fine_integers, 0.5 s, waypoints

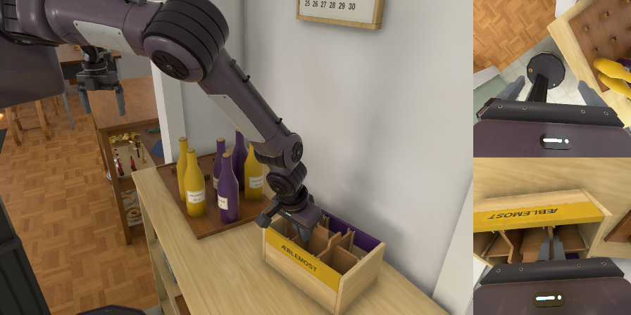R 413 -562 101, 34 -5 -94, 14 99 0, 6. L 304 108 304, 0 0 -100, 49 -87 0, 110. Base. Camera -167 -887 660, 65 60 -47, 67 -74 -3
41279,-56204,10103,1976,27885,-328,550,30403,10841,30365,-30353,-8031,53,11000,0,0,0

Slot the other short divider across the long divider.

41270,-56141,9880,1971,27963,-375,3050,30465,10776,30366,-30361,-8031,64,11000,-2,1,1
